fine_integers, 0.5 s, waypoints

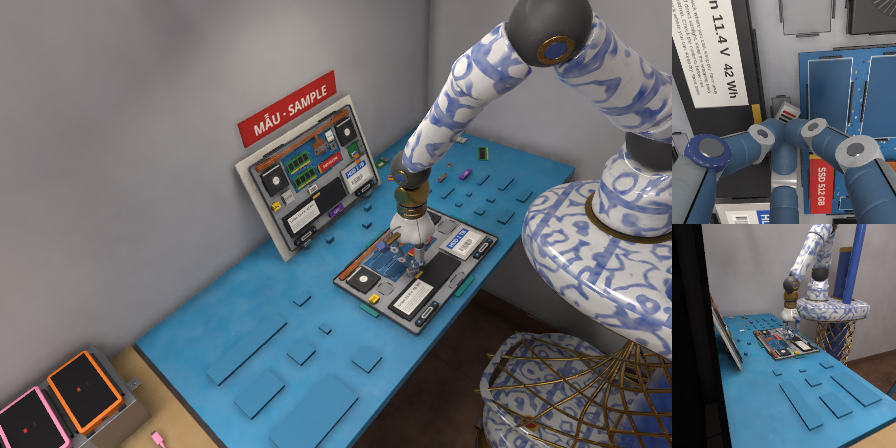R 387 243 42, -2 0 -100, 83 -56 -1, 0, tips 0 -7 148, 6 4 148, -7 4 147. Base. Camera 4 794 775, 56 -49 -67, -74 -67 -12
38720,24251,4177,-27699,-14676,275,0,0,-739,14781,646,433,14784,-708,417,14715,0,0,0

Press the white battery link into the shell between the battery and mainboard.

38697,24168,4085,-27719,-14420,503,0,0,-633,14594,415,240,14529,-622,344,14545,-2,8,0
